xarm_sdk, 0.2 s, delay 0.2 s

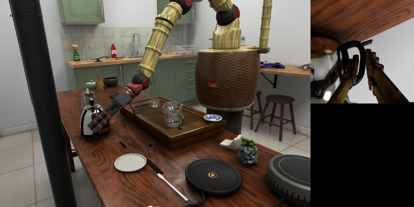R 861 -213 825, 82 -21 -53, 44 82 36, 15. Base. Camera 1308 469 1144, -74 -60 -29, -62 78 -4
arm.set_servo_cartesian([861.5, -212.6, 824.8, 145.7, 50.0, 124.1])
arm.set_gripper_position(99)
base.move(0.0, 0.0, 0.0)

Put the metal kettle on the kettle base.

arm.set_servo_cartesian([861.4, -177.4, 891.4, 147.7, 50.7, 125.3])
arm.set_gripper_position(0)
base.move(-0.1, 0.0, 0.0)
